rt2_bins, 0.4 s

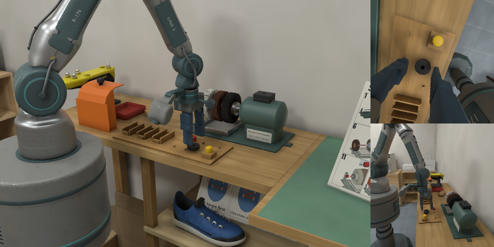R 415 -178 44, 0 0 -100, -100 -10 0, 53. Base. Camera -480 -954 569, 70 62 -37, 65 -76 -3

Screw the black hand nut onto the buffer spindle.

0 129 129 129 128 128 128 105 128 128 128
